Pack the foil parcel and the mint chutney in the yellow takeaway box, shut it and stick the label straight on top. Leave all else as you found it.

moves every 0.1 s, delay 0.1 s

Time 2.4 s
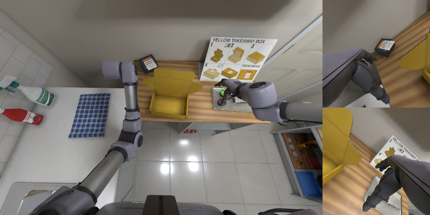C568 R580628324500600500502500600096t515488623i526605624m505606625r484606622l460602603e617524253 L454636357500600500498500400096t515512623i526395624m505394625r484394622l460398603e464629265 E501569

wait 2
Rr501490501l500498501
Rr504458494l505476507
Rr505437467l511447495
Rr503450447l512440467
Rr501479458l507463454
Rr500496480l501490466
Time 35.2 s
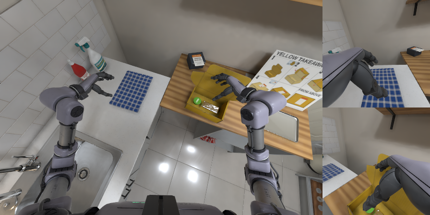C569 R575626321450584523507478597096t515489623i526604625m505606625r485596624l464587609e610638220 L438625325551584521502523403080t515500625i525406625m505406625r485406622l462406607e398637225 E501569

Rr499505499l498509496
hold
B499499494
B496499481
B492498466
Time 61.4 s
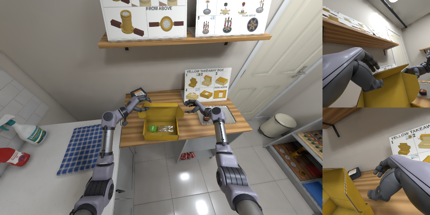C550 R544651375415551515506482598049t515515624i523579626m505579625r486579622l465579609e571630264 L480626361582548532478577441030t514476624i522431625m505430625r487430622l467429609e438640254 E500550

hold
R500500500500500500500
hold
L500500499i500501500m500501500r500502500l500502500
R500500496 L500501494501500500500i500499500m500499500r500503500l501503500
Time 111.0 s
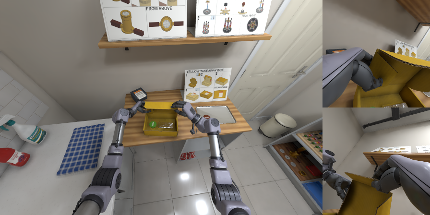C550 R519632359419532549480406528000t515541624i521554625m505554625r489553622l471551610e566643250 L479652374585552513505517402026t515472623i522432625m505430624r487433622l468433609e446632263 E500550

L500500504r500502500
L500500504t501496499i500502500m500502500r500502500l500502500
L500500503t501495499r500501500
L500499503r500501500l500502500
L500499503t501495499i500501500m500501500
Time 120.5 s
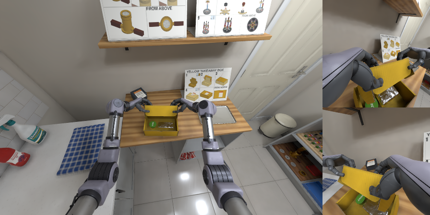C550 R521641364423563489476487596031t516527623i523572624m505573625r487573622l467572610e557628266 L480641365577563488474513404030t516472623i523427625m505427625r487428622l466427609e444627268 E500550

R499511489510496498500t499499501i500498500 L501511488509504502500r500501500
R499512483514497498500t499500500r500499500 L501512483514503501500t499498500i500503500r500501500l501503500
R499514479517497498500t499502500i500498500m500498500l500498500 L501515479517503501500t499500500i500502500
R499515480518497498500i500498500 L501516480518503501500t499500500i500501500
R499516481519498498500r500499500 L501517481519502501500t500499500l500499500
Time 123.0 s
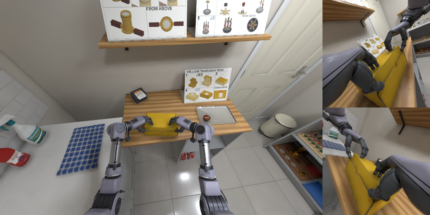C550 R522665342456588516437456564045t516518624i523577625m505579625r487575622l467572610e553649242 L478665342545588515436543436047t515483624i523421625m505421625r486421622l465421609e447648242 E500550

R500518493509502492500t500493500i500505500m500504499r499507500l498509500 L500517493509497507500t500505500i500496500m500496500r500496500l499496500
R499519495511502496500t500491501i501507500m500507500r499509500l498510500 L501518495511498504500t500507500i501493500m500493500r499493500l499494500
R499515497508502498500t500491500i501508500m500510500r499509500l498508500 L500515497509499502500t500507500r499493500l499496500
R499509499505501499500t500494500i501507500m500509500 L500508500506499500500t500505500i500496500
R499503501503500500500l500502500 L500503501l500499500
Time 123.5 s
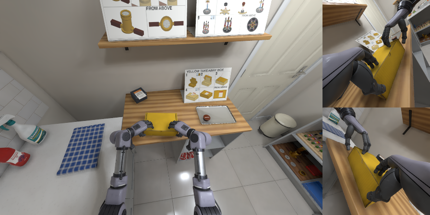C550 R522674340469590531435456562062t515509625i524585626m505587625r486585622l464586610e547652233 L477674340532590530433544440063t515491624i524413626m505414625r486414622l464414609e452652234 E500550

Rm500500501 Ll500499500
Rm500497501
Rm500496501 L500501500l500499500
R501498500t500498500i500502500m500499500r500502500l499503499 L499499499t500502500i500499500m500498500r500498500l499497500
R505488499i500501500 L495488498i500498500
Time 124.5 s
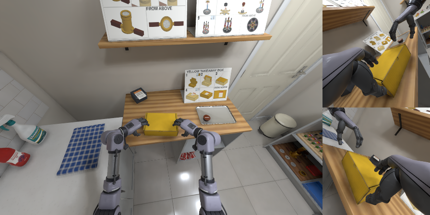C550 R531661337467589531442455568073t515503624i524591626m505591626r485591622l463588609e552653231 L469661337534589530441545433072t515496624i524410626m505410625r485410622l463410609e447653232 E500550

R528476489491513509500 L473476489491487492500i500499500m500499500r500499500
R529476489491513509500t500499500i500501500m500501500r500501500l499505498 L473475489491487492500i500499500m500498500r500499500l500499500
R528476489491512508500 L473476489491487492500t500501500m500499500r500499500
R529474489491513508500t500498500i500502500m500502500r500502500 L472475488491486492500t500502500i500498500m500498500r500498500l500498499
R530474489491513508500 L471474488491486492500m500499500
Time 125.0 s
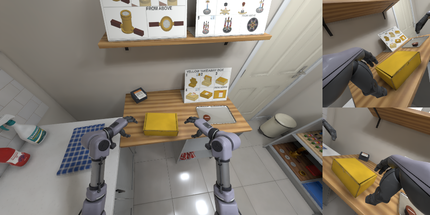C550 R546647330459588525468460586075t515502624i525592626m505592625r485592622l463588609e566654228 L454647330541588525467540414075t515498624i525408626m505408625r485408622l463409609e433654228 E500550

R530475488491513508500t500498500l499505498 L471475488491486491500m500499500
R529475489492513508500 L472475489491487491500m500499500
R527476489492513508500i500501500m500501500r500501500 L473476489491487492500t500501500i500499500r500499500
R529475489492512508500 L472475488492488493500
R529475489493510507500 L473476488493490494500
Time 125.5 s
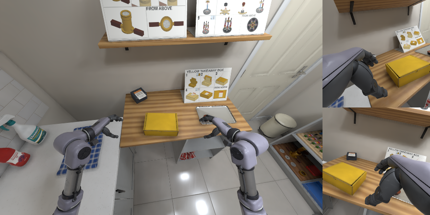C550 R562633324452585522496472596079t515500624i525593626m505594625r485594622l463590609e589649224 L439633324548585522496527404079t515500624i525407626m505406625r485406622l463410609e411648224 E500550

R518484492496505504500 L483484492496494496500
hold
hold
R500500501 L500500501
hold
hold
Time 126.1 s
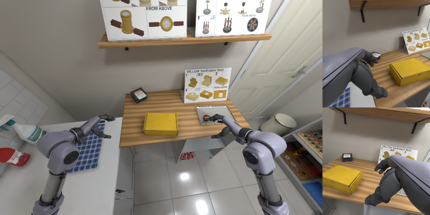C550 R568628321449584521503477597079t515500624i525594626m505594625r485594622l463590609e605641221 L433628321550584522505523403079t515501624i525406626m505406625r485406622l463410609e396641220 E500550

Ri500501500
Rt500497500i500504500m500502500r501493499l500502499
Rt500493500i501508500m500506500r503467491l503484502
Rt500490499i501509499m500510500r504449467l509456490
Rt501492499i501506499m500510500r503458451l510448464
Ri500503499r501482459l506468453
Rr500497478l501493466
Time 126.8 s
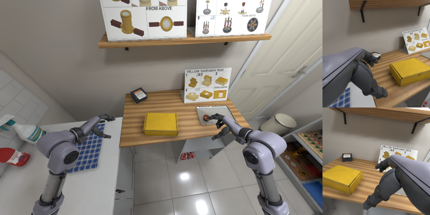C550 R568628321450584521503477597096t515490624i526603625m505604626r489543589l472545597e605641221 L433628321550584522505523403079t515501624i525406626m505406625r485406622l463410609e396641220 E500550

Rt500499500r500500492l499503484
Rl500501494
Rr500500498l500500497 B502501500
B509503500
B519507500
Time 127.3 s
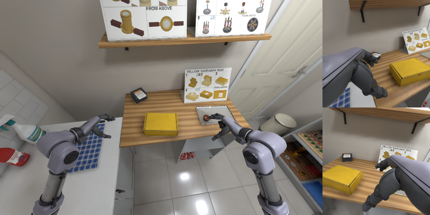C550 R568628322450584521503477597096t515488623i526605624m505606626r489540567l473537560e605641221 L433628321550584522505523403079t515501624i525406626m505406625r485406622l463410609e396641220 E500550

B529510501
B538513501
B547516500
B553518500
B558520501
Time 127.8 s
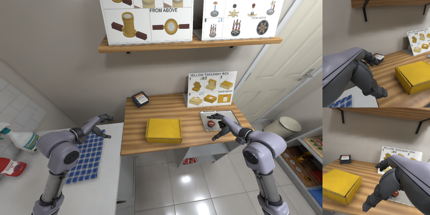C550 R565628324450584522504477597096t515488623i526605624m505606626r489540566l473537560e601641224 L430628325551584521504523403079t515501624i525406626m505406625r485406622l463410609e392641225 E500550

B561521501
B563522500
B562522500
B563522501
B559521501
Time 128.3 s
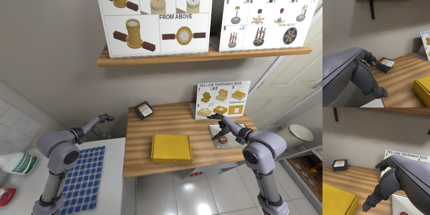C551 R568634325450584522504477597096t515488623i526605624m505606626r489540566l473537560e604647225 L433634325551584521504523403079t515501624i525406626m505406625r485406622l463410609e395647225 E500550

B555519501
B549517500
B541514500
B534512500
R500500500500501500500 B524508500
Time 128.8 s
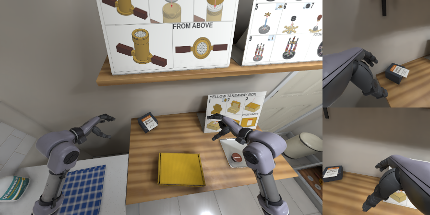C550 R569628325450584522504477597096t515488623i526605624m505606626r489540566l473537560e605641224 L434627326551584521503523403079t515501624i525406626m505406625r485406622l463410609e396641225 E500550

B514505500
hold
hold
hold
hold
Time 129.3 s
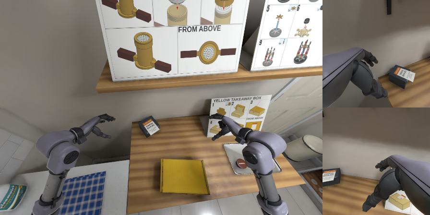C550 R568627321450584522505477597096t515488623i526605624m505606626r489540566l473537560e604640220 L433626321551584521504523403079t515501624i525406626m505406625r485406622l463410609e395640221 E500550

R500500500
hold
hold
R481509502504495502500t500502501i500499500m500499500
R462518503508491504500t500505501i500496501m500496500
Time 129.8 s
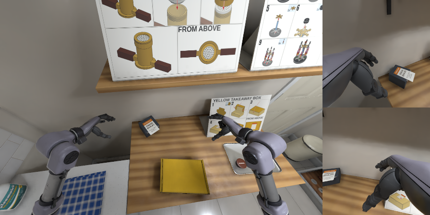C550 R568627321450583522504476597096t515488623i526605624m505606626r489540566l473537560e604640220 L433626321551584521504523403079t515501624i525406626m505406625r485406622l463410609e395640221 E500550

R454522503511488506500t500506501i500495501m500495500
R458520503511488506500t500505501i499493501m500495500
R458520503511487506500t500506500m500496500
R454520504512487506500t500507500i500495500m500495500
R453521504512487506500t499504500m500492500
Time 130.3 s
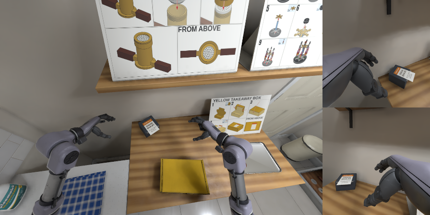C550 R543638323436573525486457589086t516497625i525597626m505599626r489540566l473537560e579652218 L433626321550584521504523403079t515501624i525406626m505406625r485406622l463410609e395640221 E500550

R454521504511487506500t499504500i500496500m500490500
R455522504511487507500t500505500i499494500m500489500
R456522504512487507500t500506500i499491500m500490500
R458522505512487506500t500508500i499490500m500495500
R460522506511487506500t500509500i499490500m500495500
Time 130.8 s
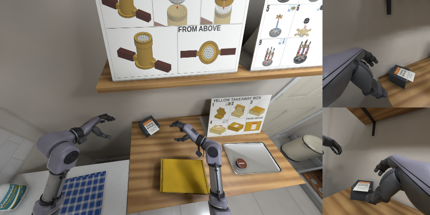C550 R517649325422559522472436572066t515505624i524587626m505584626r489540566l473537560e560655219 L433626321550584521504523403079t515501624i525406626m505406625r485406622l463410609e396640221 E500550

R465520506511487506500t500511500i499490500m500495500
R468522506511487506500t500510500i500496500m500494500
R470525509511487505500t500509500i500496500m500495500
R474526510510489505500t500503500i500495500m500495500
R486515507506494503500t500503500m500494500
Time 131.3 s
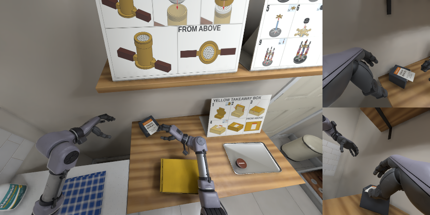C550 R498661329412546514466420549042t515520625i523576626m505577626r489540566l473537560e552652231 L433626321550584521504523403079t515501624i525406626m505406625r485406622l463410609e396640221 E500550

R496506502i500497499m500498499
Rt500508499i500496499m500496499r500500498l500500498
Rt500500499i500499500m500499500r500499500l500500499
Rt500503499i500498500m500498500r500500499
Rt500497500i500501500m500500501r500500501l500500501
R501500500i500501500
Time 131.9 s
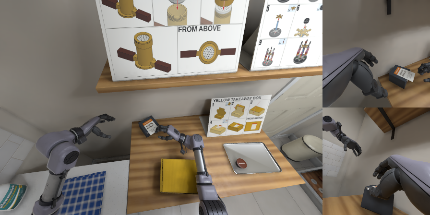C550 R496664330411544512465418545033t515523624i523570625m505571625r489540565l473537559e552650236 L433626321551584521504523403079t515501624i525406626m505406625r485406622l463410609e395640221 E500550

Rt500498501
R501500500
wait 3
R494509507
R489518514499500500500t500501500m500499500
R487518516t500502500i500499500
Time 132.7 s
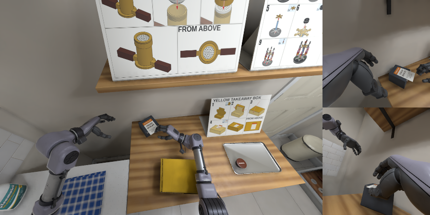C550 R494666332411544512466418546035t515522625i523571625m505572626r489540566l473538559e552649238 L433626321550584521504523403079t515501624i525406626m505406625r485406622l463410609e395639221 E500550

R489514515500501500500t500503500m500497500
R490509513t500503499m500498499
R491504512t500507499i500497500m500496499r500500499l500500499
R494501508t500500499i500501500m500499500r500500501l500500501
Rt500503500i500499500m500498500r500500499l500500499
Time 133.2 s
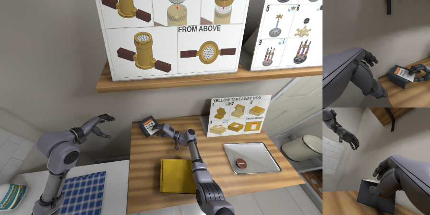C550 R489672339411544513466418546026t515527624i522569625m505568625r489540565l473538559e549641250 L433626321550584521504523403079t515501624i525406626m505406625r485406622l463410609e395640221 E500550

Rt500497501m500501500r500500501l500500501
Rt500499501m500498500
Rt500502500i500496500m500495500
Rt500505500i500495500m500495500
Rt500505500i500495500m500495500
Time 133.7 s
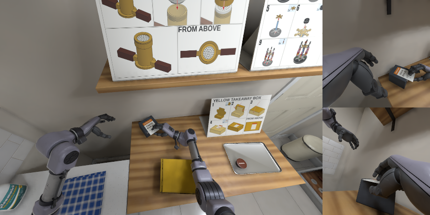C550 R489672340411544513466418546024t515527624i522567625m505564625r489540566l473538560e549641251 L433626321551584521504523403079t515501624i525406626m505406625r485406622l463410609e395640221 E500550

Rt500504500i500495500m500495500
Rt500504500i500495500m500498500
Rt500504500i500495500m500501500
Rt500504500i500495500
Rt500505500i500495500
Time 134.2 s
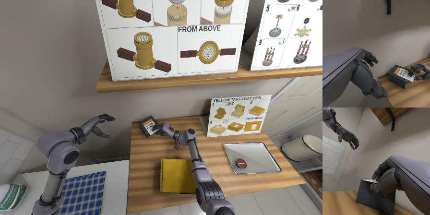C550 R489672339411544513466418546012t515534624i522559625m505562626r489540566l473538560e549641251 L433626321551584521504523403079t515501624i525406626m505406625r485406622l463410609e395640221 E500550

Rt500505500i499495500
Rt500505500i499494500
Rt500505500
R500500500t500501499i500498499m500498499
Rt501506498i500496498m500496499r500500499l500500499
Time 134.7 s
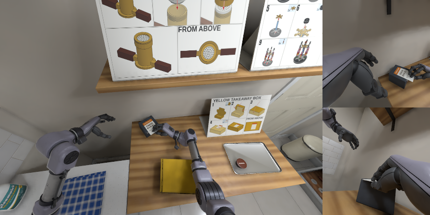C550 R489672339411544513466418546004t515539625i521554626m505563626r489540566l473538560e549641251 L433626321551584521504523403079t515501624i525406626m505406625r485406622l463410609e395640221 E500550

Rt501511496i499493497m500494498r500500497l500500497
Rt502514495i499492497m500493497
Rt501512495r500500497l500500497
Ri499491496m500493497r500500497l500500498
Ri499490496r500500497l500500498
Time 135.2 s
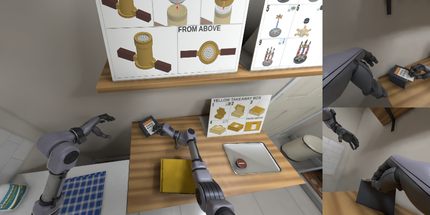C550 R489671339411544513466418546000t515542623i521554626m505561625r489540563l473538556e549641251 L433626321550584521504523403079t515501624i525406626m505406625r485406622l463410609e395640221 E500550

R501502500499500500500r500500497l500500498
Rr500500497l500500498
Rl500501498
R501501500r500501497l500501498
R501497500
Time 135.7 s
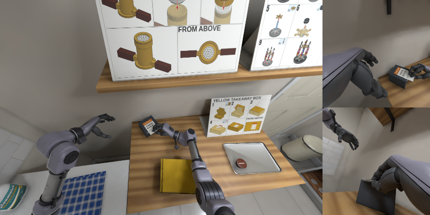C550 R488671340411543513467418546000t515542623i521553625m505561625r489540558l473538553e549641251 L433626321550584521504523403079t515501624i525406626m505406625r485406622l463410609e395640221 E500550

R501492500
R501489499m500496499r500501499l500501499
R502487499
R503481498t502508497i499492497m500500501r500502499l500501499
R503475496t502505499i499494498l500501499
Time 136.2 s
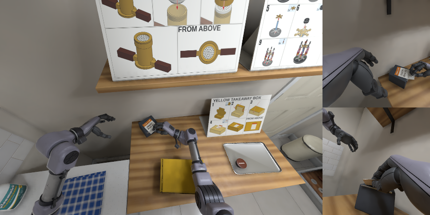C550 R489666339411544512466418547000t515543623i521552625m505557624r488542556l472539552e549643248 L433626321551584521504523403079t515501624i525406626m505406625r485406622l463410609e395639221 E500550

R505468491
R508465487m500499499
R514461481t502507498i499493497
R517464477t502508497m500498499
R512477484t502510496i499492496
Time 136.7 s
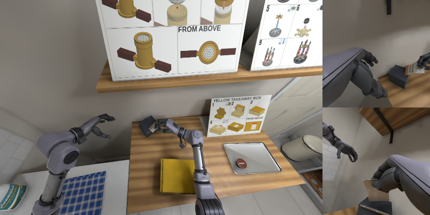C550 R494648332411544513466418547000t515543624i521552625m505558624r488543555l472540551e548649238 L433626321551584521504523403079t515501624i525406626m505406625r485406622l463410609e395639221 E500550

R504492494i499491496m500497498
Rt502508497i499492497m500498499
Rt501505498i499493497m500500499
hold
hold
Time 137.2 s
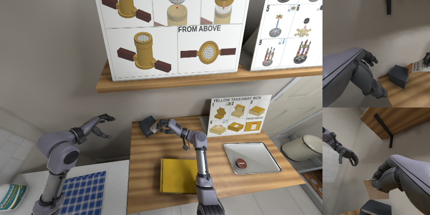C550 R496644329411544512466418547000t515543623i521552625m505558624r488543555l472540551e549651234 L433626321551584521504523403079t515501624i525406626m505406625r485406622l463410609e395639221 E500550

Rm500499500 B497500499
B490501495
B479503490
B467506484
B457508480
